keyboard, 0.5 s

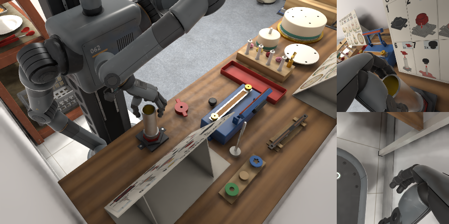R -371 1250 574, -29 88 36, 5 40 -92, 66, tips 16 5 124, 27 88 125, 6 88 125, -13 40 67. L -82 665 551, 1 100 -6, -100 1 -8, 58, tips 20 -9 124, 27 -84 125, 6 -83 125, -13 -41 59. Base. Camera 1621, -2 77 64, 100 2 0

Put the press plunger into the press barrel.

L> r20 w1 q1 z3 thumb -2 -2 0 middle 0 3 0 ring 0 0 4
